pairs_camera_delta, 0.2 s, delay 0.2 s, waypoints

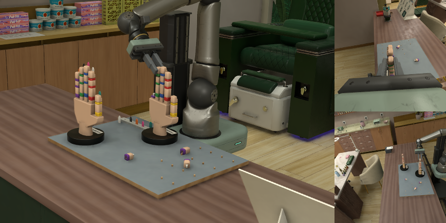R -29 -137 1811, 47 75 -47, -81 14 -57, 18. Base. Camera 670, 3 -95 -30

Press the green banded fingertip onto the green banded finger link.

position x=+0 y=+7 z=+1 rotation rx=+1.5 ry=-0.1 rz=+0.3 grip=+10 | base forward=+0 left=+0 turn_left=+0.0
